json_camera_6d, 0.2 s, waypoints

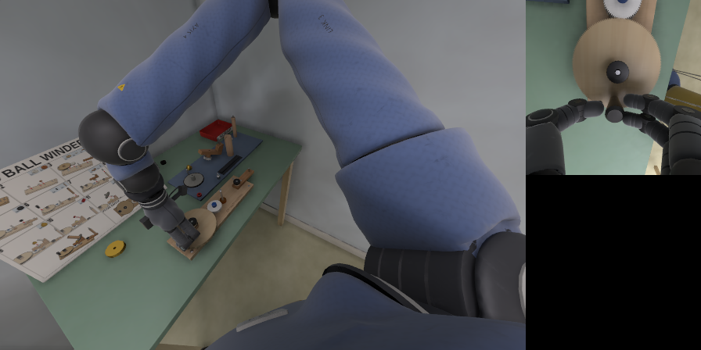R -259 191 541, -1 73 68, 86 35 -37, 27, tips 0 -26 158, 15 24 160, -15 25 160. Base. Camera 577, 0 -71 -70
{"arm": {"position": [-0.259, 0.191, 0.541], "rotation": [0.505, -0.588, 0.631, 0.863, 0.350, -0.365], "gripper": 0.027, "thumb": [0.000, -0.026, 0.158], "index": [0.015, 0.024, 0.160], "middle": [-0.015, 0.025, 0.160]}, "base": [0.000, 0.000, 0.000]}

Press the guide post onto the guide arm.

{"arm": {"position": [-0.259, 0.180, 0.531], "rotation": [0.505, -0.588, 0.631, 0.863, 0.350, -0.365], "gripper": 0.027, "thumb": [0.000, -0.025, 0.158], "index": [0.015, 0.025, 0.160], "middle": [-0.015, 0.024, 0.160]}, "base": [0.000, 0.000, 0.000]}
